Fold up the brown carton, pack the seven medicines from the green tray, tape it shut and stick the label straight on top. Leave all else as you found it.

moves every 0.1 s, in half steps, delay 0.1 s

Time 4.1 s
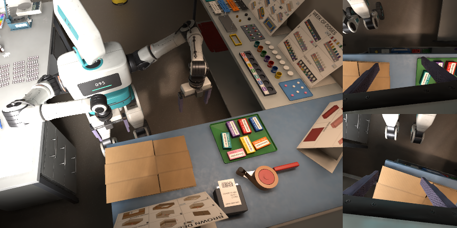C557 R422742376500600500593500538128e349673362 L521728408500600500593500537128e518671483

hold
R500496500 L500496500
R500486500e500486500 L500486500e500486500
R500472500e500470500 L500472500e500470500
R500460500e500460500 L500460500e500460500
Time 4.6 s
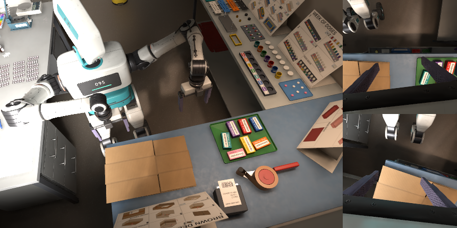C557 R422740376500600500593500538128e349672362 L521726408500600500593500537128e518670483

R500450500e501456502 L500450500e499456498
R500450500e501456502 L500450500e499456498
R500454500e500458500 L500454500e498456501
R500458500e500458500 L500458500e500458500
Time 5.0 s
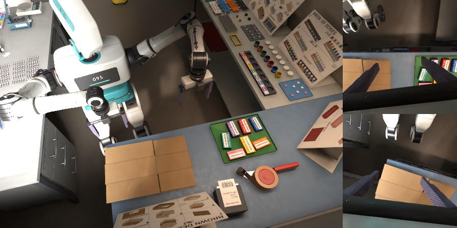C557 R422729376500600500593500537128e349663363 L521715408500600500593500537128e518661482

R500460500e500458500 L500460500e500458500
R500460500e500458500 L500460500e500458500
R500460500e500460500 L500460500e500458500
R500460500e500460500 L500460500e500460500
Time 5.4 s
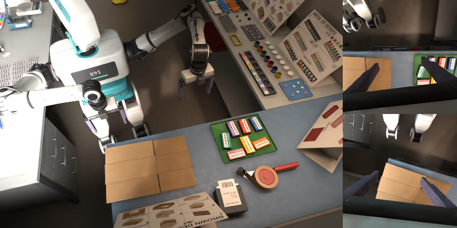C557 R422720376500600500593500538128e349653363 L521706408500600500593500537128e518652483

R500462500e500460500 L500462500e500462500
R500462500e500460500 L500462500e500462500
R500464500e500462500 L500464500e500462500
R500470500e500466497 L500472500e503466500
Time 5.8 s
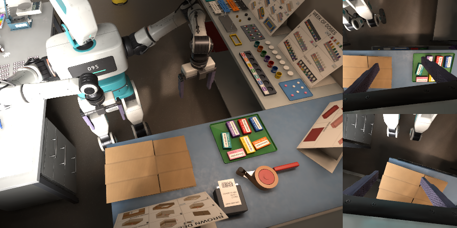C557 R422711376500600500593500537128e349644363 L521698408500600500593500537128e518643483

R500484500e500476497 L500484500e503476500
hold
hold
hold
